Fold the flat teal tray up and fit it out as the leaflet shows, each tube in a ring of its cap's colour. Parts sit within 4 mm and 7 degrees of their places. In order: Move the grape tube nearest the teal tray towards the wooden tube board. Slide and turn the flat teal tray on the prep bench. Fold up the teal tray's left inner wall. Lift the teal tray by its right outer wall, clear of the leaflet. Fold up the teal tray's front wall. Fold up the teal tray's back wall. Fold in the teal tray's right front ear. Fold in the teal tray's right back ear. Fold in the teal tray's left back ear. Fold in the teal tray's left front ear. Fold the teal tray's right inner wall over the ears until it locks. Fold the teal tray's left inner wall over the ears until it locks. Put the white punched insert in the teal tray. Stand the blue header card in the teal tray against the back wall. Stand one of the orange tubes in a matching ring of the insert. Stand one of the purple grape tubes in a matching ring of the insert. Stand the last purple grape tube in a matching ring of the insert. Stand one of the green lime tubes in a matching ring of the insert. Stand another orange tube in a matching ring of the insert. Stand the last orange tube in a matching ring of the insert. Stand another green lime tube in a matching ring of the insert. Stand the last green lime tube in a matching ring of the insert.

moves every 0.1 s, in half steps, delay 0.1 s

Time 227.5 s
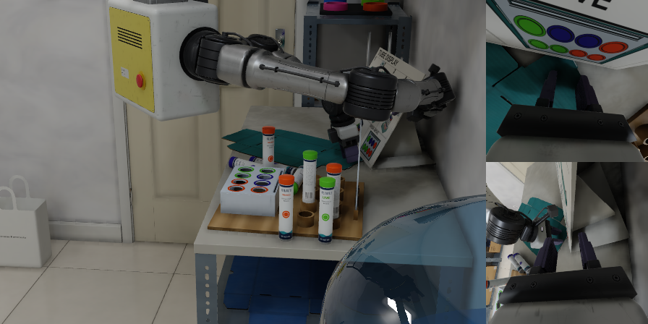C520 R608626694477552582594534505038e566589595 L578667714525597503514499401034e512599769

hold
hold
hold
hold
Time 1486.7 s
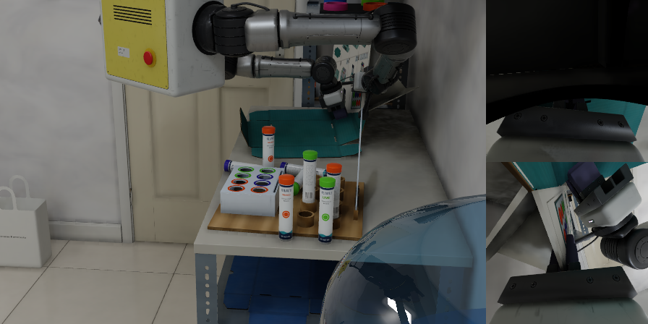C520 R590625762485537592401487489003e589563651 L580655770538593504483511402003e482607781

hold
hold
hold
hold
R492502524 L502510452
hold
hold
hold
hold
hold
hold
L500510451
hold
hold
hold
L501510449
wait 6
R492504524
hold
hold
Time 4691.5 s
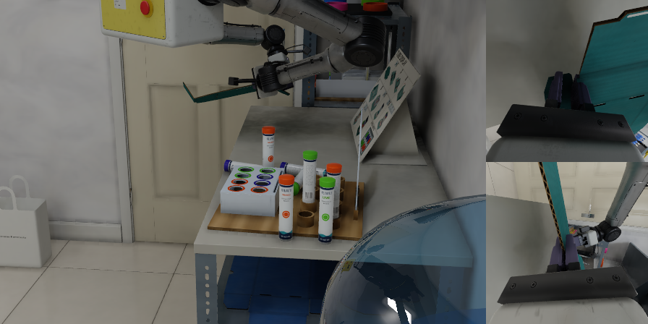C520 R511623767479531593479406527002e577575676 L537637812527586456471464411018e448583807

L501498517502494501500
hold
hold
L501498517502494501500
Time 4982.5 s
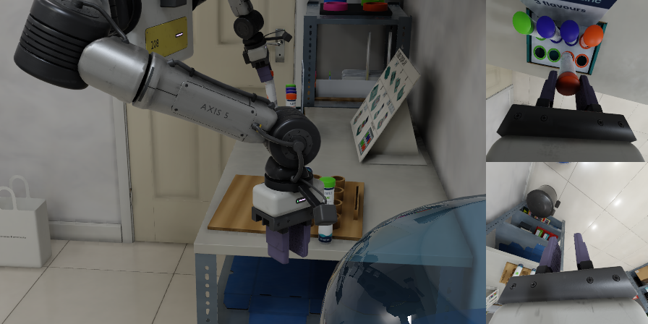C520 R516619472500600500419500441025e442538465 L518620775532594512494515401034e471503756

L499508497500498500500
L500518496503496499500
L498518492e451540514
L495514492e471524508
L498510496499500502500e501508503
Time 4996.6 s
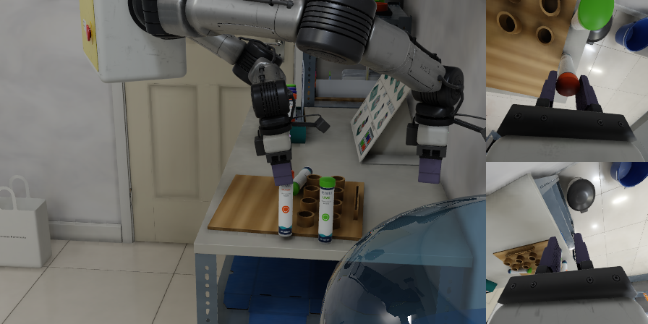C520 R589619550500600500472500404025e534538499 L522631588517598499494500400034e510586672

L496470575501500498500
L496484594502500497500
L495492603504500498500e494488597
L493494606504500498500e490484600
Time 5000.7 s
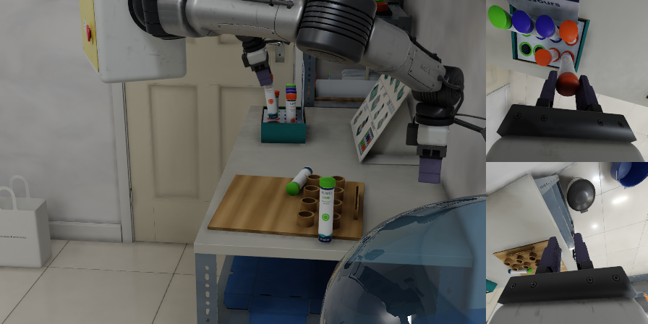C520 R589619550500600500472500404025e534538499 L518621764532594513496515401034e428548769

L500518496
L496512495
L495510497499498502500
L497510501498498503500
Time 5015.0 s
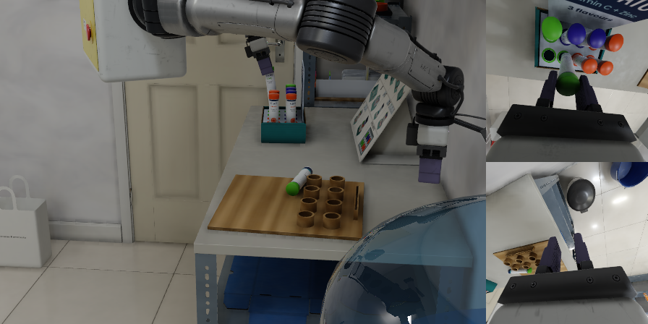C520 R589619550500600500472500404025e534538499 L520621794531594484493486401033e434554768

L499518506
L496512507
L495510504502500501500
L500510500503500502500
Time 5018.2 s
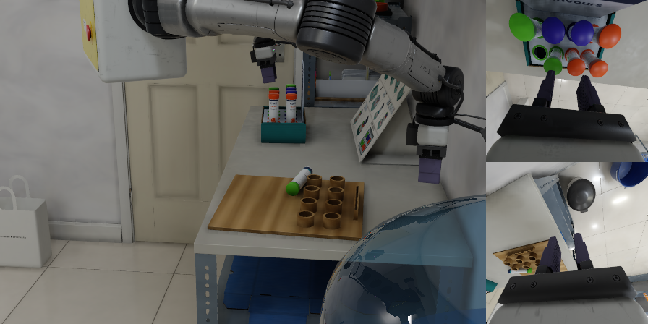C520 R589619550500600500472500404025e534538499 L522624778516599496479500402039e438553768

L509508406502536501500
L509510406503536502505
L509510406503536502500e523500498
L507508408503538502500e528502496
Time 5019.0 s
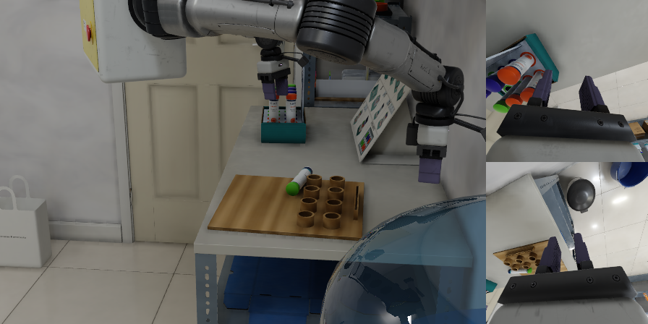C520 R589619550500600500472500404025e534538499 L525628738510599494431503428048e448557766

L509508409502536501500
L509508409502536501503
L509508406503536502500e558512479
L509508406503536502500e562510475
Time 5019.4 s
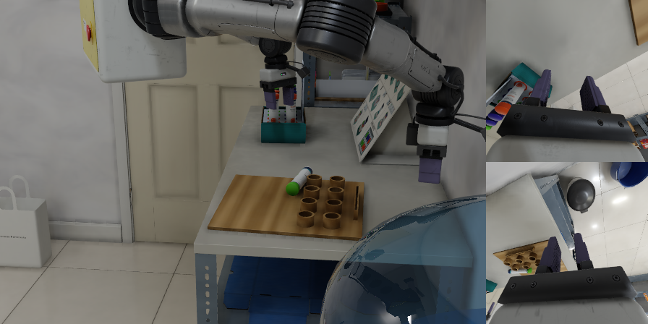C520 R589619550500600500472500404025e534538499 L527630718508600494414504450051e459560762

L509508409503536502500
L507508408503536502503
L507508408503536502500
L510508408503536502500
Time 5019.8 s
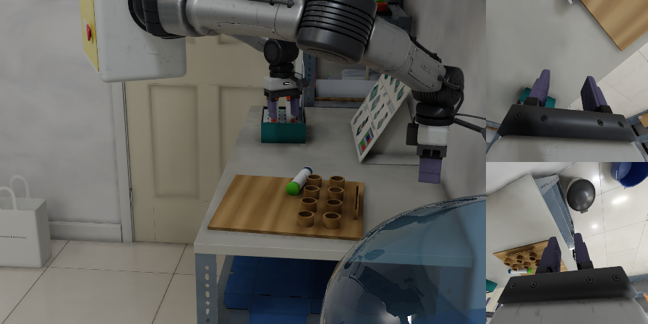C520 R589619550500600500472500404025e534538499 L528632698505600496403504475054e472564755

L509508409503536502500
L509508409503536502503e569512449
L507508408503536502500e568512443
L509508409503536502500e566510440
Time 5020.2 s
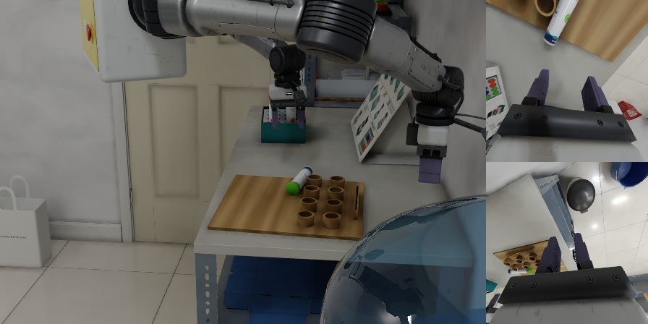C520 R588619550500600500472500404025e534538499 L530633678502600498400502502057e487567743

L509508409502536501500
L508512418502534501500
L506518429503530502500
L504526448502522501503
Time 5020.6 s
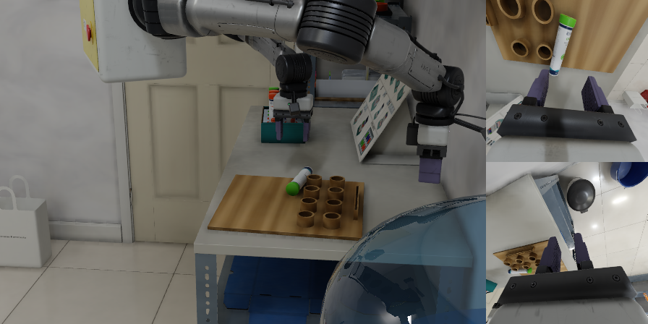C520 R589619550500600500472500404025e534538499 L532636660501600499404501528057e499570730

L502534471
L499530490500502500500
L501514498
hold
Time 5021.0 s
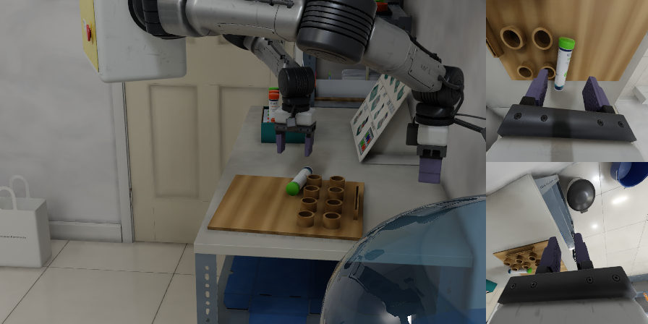C520 R588619550500600500472500404025e534538499 L532642654500600500406500535060e500573726

hold
hold
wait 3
L496518491500500500494
L494536482500500500486
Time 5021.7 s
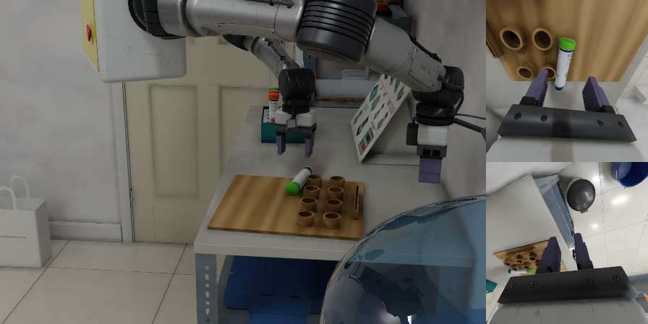C520 R589619550500600500472500404025e534538499 L532642654500600500406500535060e500574725

L491548476
L491550476500500500483
L493546481
L496538488
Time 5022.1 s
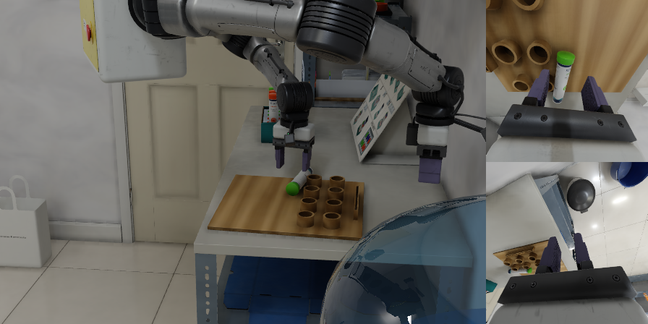C520 R589619550500600500472500404025e534538499 L530652649500600500406500535047e500581720

L499532494
L499530497
L498526499
L500524500
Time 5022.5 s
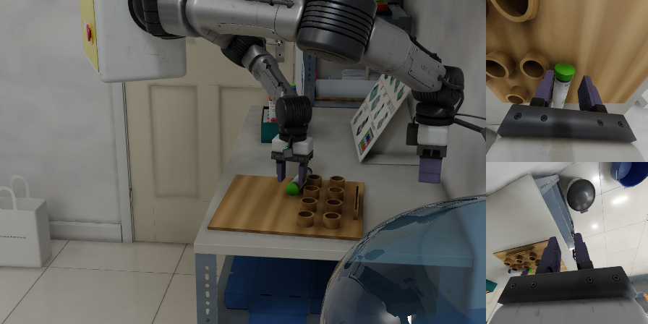C520 R589619550500600500472500404025e534538499 L530660648500600500406500535043e499585717

L500514500
hold
L500500500
hold
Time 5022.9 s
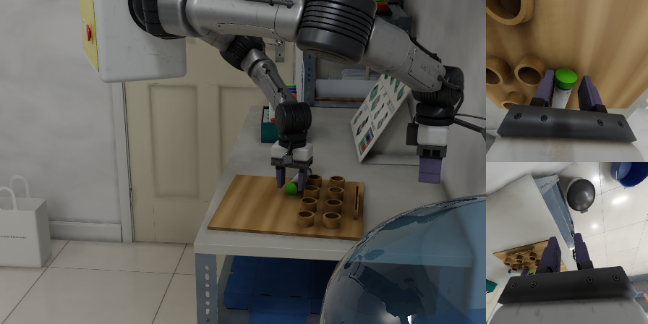C520 R589619550500600500472500404025e534538499 L530662648500600500406500535043e499586717

hold
hold
L500508500
L500516500e503500495
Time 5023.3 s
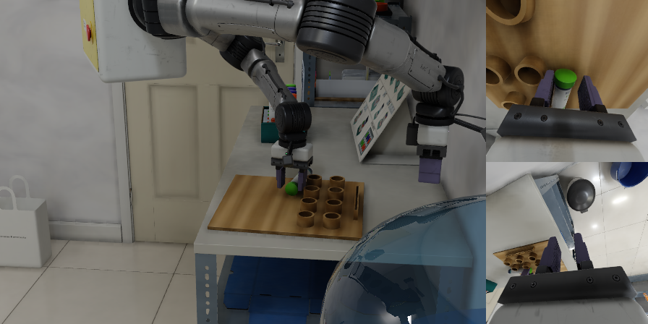C520 R589619550500600500472500404025e534538499 L530663648500600500406500535043e499586717

L500518500e501502494
L502514501
hold
hold
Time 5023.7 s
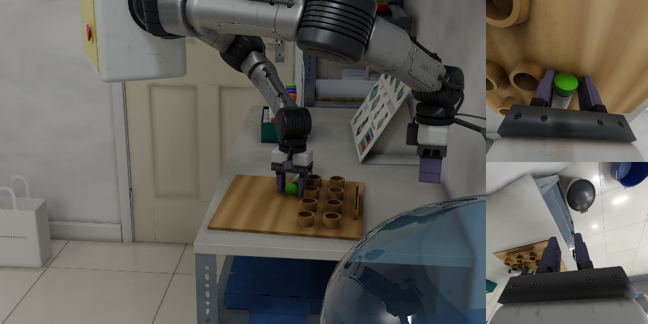C520 R589619550500600500472500404025e534538499 L530666648500600500406500535043e499586716

L500502500
L500502500500502500497
hold
hold
L498502499500500500496
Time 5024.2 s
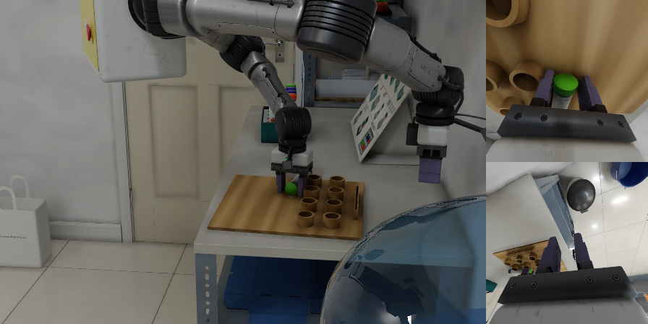C520 R589619550500600500472500404025e534538499 L530666648500600500407500536040e499586716

hold
L500500500500500500497
hold
L500500500500500500497
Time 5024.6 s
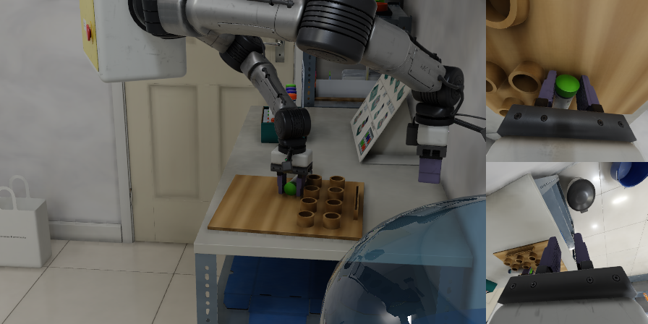C520 R589619550500600500472500404025e534538499 L530666648500600500407500536036e499587716

hold
L500500500500500500497
hold
hold
L500500500500500500496
L500500500500500500509
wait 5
L501478506
L503454511
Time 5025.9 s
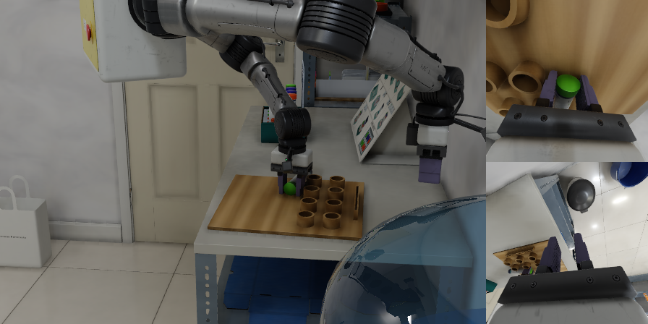C520 R588619550500600500472500404025e534538499 L530664648500600500407500536034e499586716

L507440519
L510436522
L513436529
L516438536
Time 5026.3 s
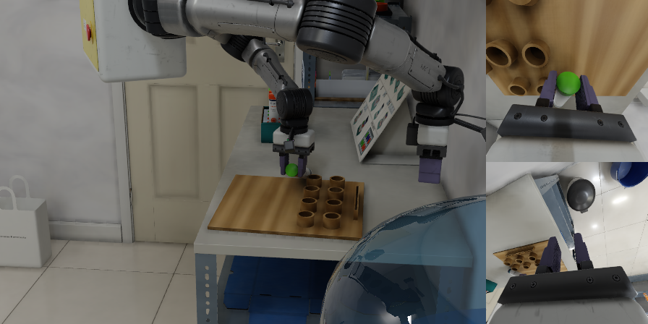C520 R589619550500600500472500404025e534538499 L532651653501600500407501536034e499578723

L516444543
L517450548
L520456555
L521462558
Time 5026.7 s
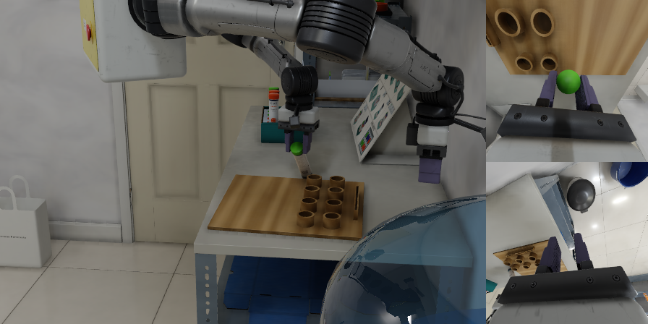C520 R589619550500600500472500404025e534538499 L536640663500600500407501536034e497570731

L523468561
L523470559
L515466540e490470524
L507464519e499470513
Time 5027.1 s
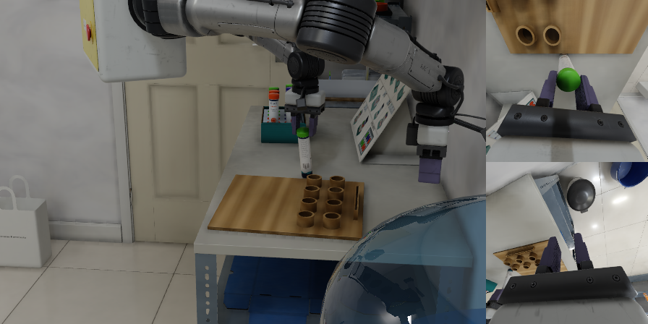C520 R589619550500600500472500404025e534538499 L540632675500600500407500536034e494564738

L501474506
hold
hold
hold
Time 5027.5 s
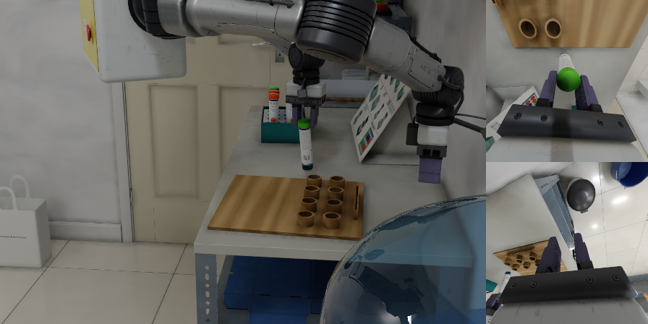C520 R589619550500600500472500404025e534538499 L540629675500600500407500536034e494561739

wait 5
L503500499
hold
hold
hold
L496482514500492500504
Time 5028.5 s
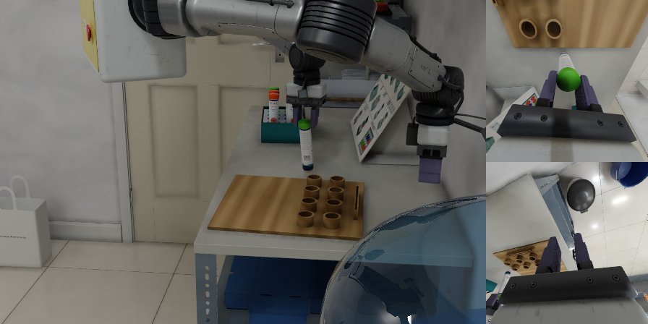C520 R589619550500600500472500404025e534538499 L541629675500600500407500536034e494561739

L492464532498484499500
L491442553495476497500
L488428565494468494500
L486422572496466495500
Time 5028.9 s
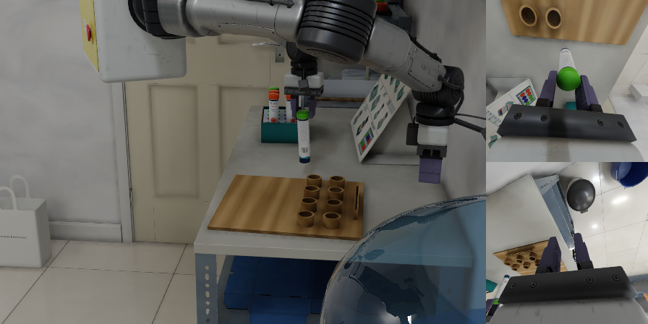C520 R589619550500600500472500404025e534538499 L539620683502600498403503522033e486556748

L485422573495466497500
L486422576494464494500
L484426579494464494500
L481438584493464496500e426466539
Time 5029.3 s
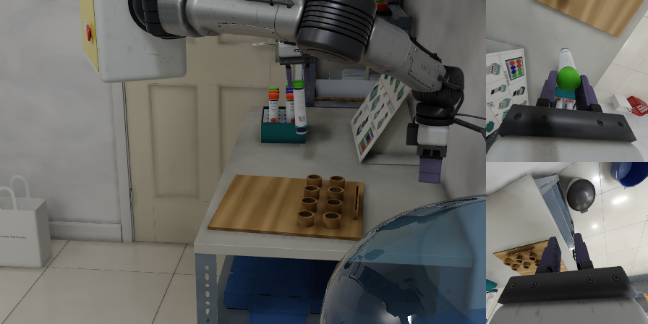C520 R589619550500600500472500404025e534538499 L536603700508600495400507495033e471548759

L481452592493464496500e425472534
L481470599492464497500e420486530
L478484604489464498500e421492524
L477496606489466498500e421492522
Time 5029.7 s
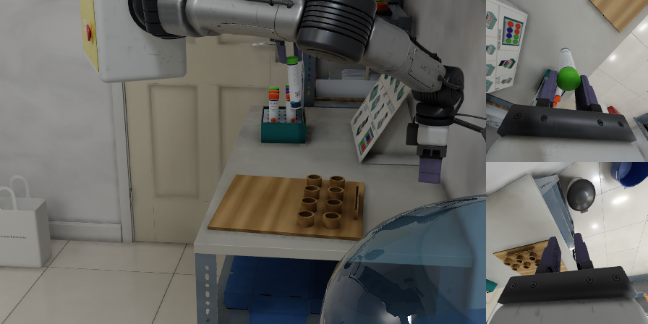C520 R589619550500600500472500404025e534538499 L532594720512599492406508468033e454544766

L479498607492466497500
L479500607491466499500
L477500606489466498500
L477500606490466496500
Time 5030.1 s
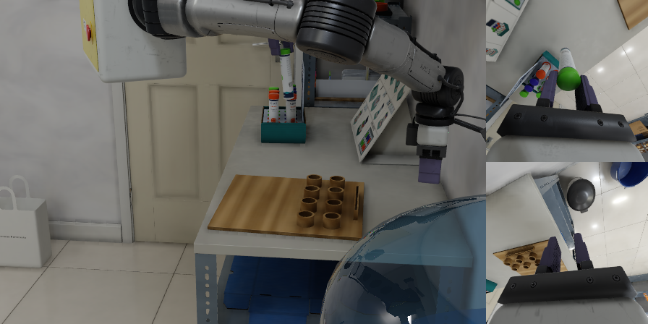C520 R589619550500600500472500404025e534538499 L527594743515598487417506445033e439543769

L478500608490466496500
L478498608489466498500
L479498607491466499500
L479500607491466499500
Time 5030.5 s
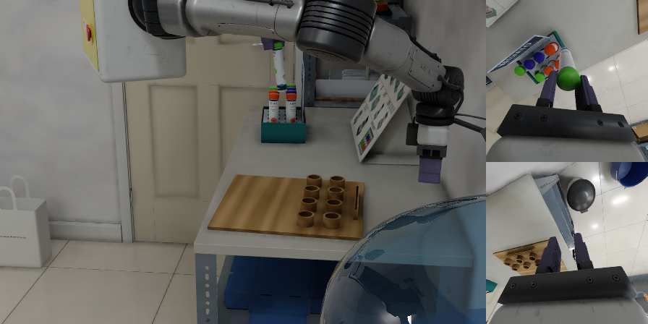C520 R589619550500600500472500404025e534538499 L522593767521597484434502425033e430543769

L479500607490466496500
L478500604490466496500e494496501
L477504601491466499500e504498500
L482514590491466499500e512504500
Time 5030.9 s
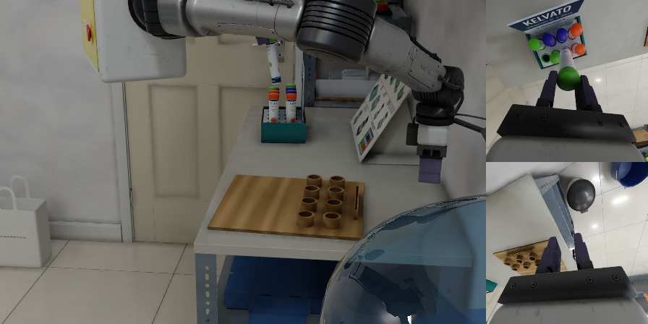C520 R588619550500600500472500404025e534538499 L517594790527595483455497411033e429543769

L487530574489466498500e514508500
L490558550489466498500
L497582528487466499500
L505590510487470499500
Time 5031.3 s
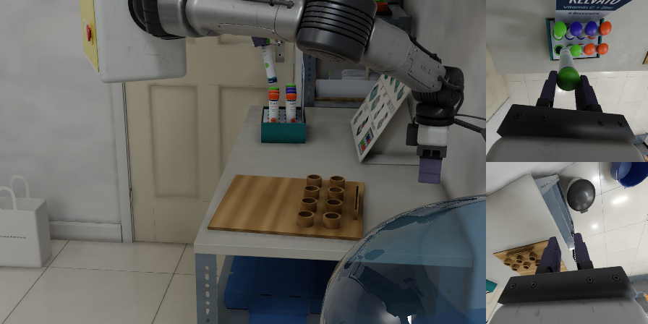C520 R588619550500600500472500404025e534538499 L515603804532593482479489403033e433547769

L515580502490478501500
L523558498494488501500
L527536498
L517518499
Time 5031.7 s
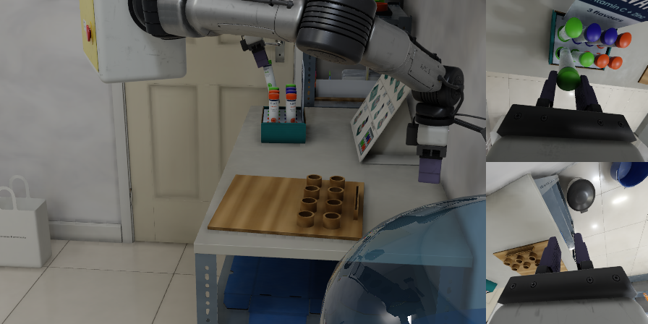C520 R589619550500600500472500404025e534538499 L518618805534592481493482402033e440553767

hold
hold
hold
hold
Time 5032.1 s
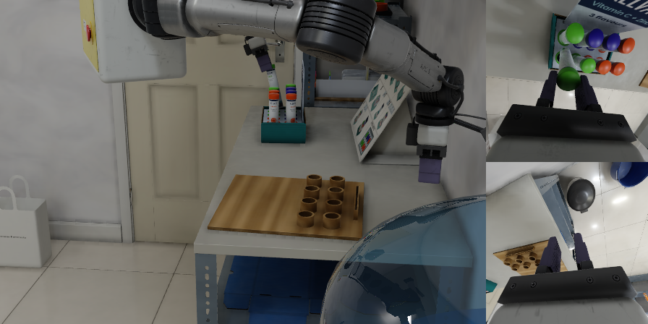C520 R589619550500600500472500404025e534538499 L520620804534592481493482402033e440554767

hold
hold
L496504502500500507500
L492510505502502515500
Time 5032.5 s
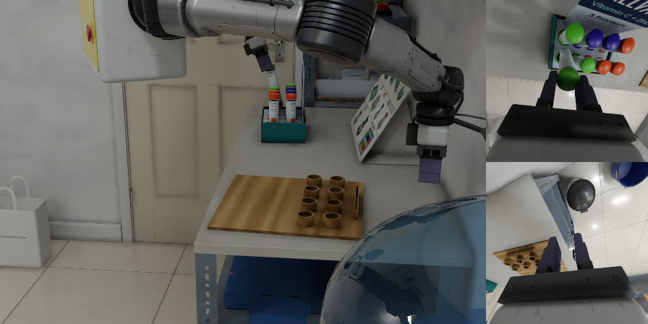C520 R589619550500600500472500404025e534538499 L519620805532593481493482402033e441554767

L493512507502502513500
L493512507
L495512504501500503500
L501510498504500505500
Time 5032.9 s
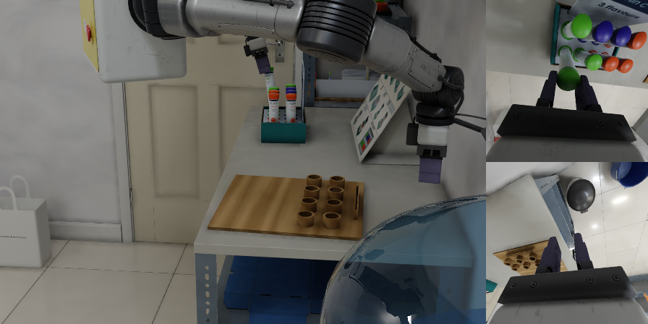C520 R588619550500600500472500404025e534538499 L518623806526595482493483402033e444555767

L510508492507500507500
L514510485511500509500
L518518483515500514500
L519528484516500517500
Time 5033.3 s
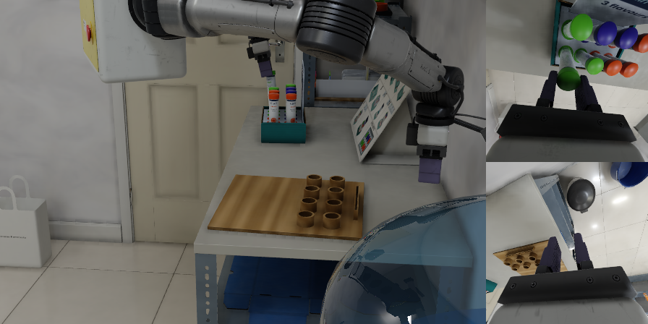C520 R588619550500600500472500404025e534538499 L520626803519598489494490401033e447555766

L515536488509500512500e531506491
L506540494503500507500e529510492
L501532498
L500522500
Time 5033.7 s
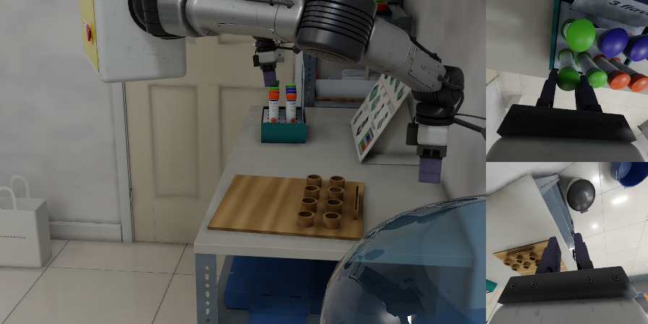C520 R589619550500600500472500404025e534538499 L522633801513599493495494400033e452557764

L500510500
hold
hold
hold
hold
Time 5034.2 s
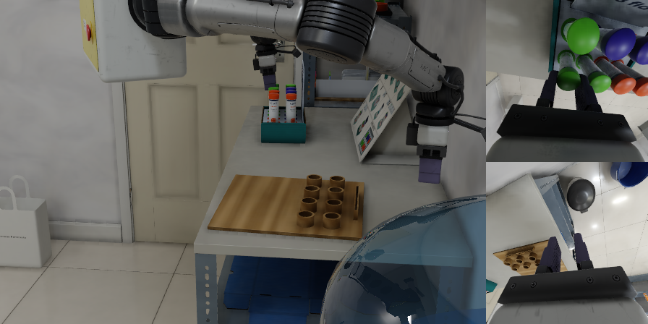C520 R589619550500600500472500404025e534538499 L522635801513599493495494400033e453558764

hold
hold
L500500500502500501510
L500500500502500501506
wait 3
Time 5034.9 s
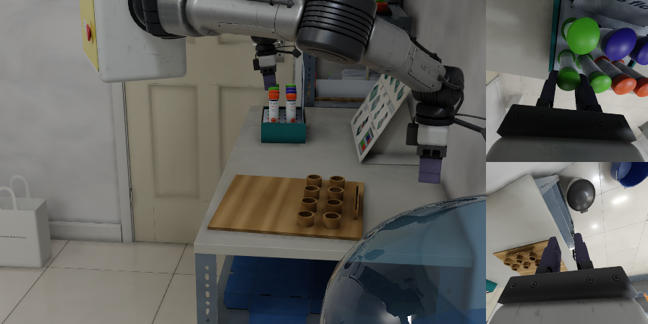C520 R589619550500600500472500404025e534538499 L522635801512599494495495400040e453557764

hold
hold
hold
L500490500
L500472500
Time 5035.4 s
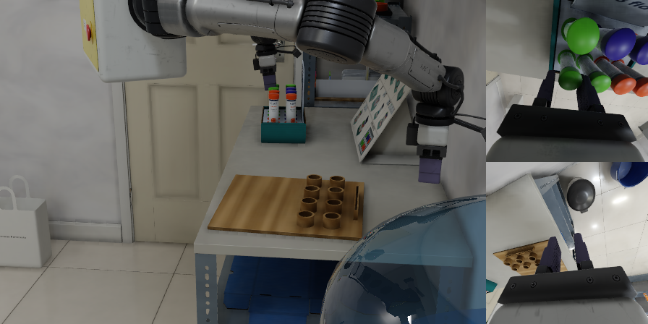C520 R589619550500600500472500404025e534538499 L522635801512599494495495400039e452557764

L497454501
L492444502
L480440502498500499507
L473436502
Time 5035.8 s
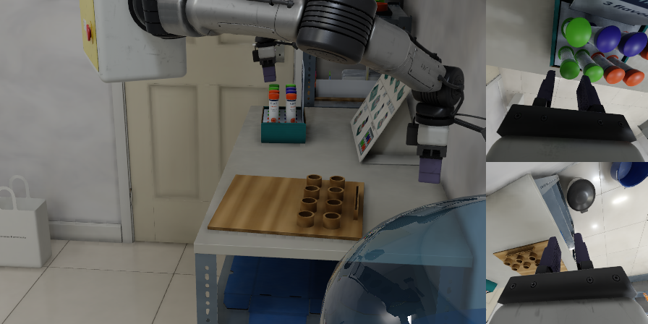C520 R589619550500600500472500404025e534538499 L521624801513599494495495400039e446552767

L468432502500500500517
L471430501
L473430502500500500525
L473430502
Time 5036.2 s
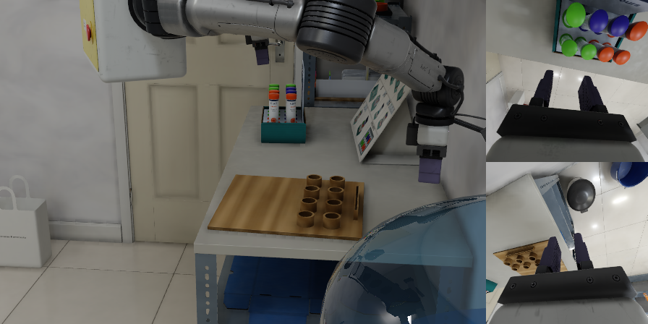C520 R589619550500600500472500404025e534538499 L515610802513599494495495400054e436546769

L476440501500500500511
L481452500
L488470500
L496488500
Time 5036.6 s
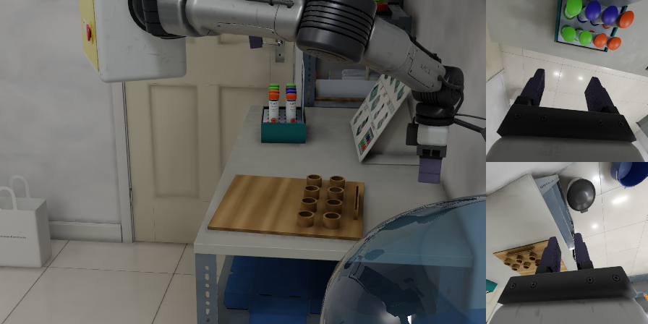C520 R589619550500600500472500404025e534538499 L510597802513599495495495400070e430542769

hold
L500500500
hold
hold
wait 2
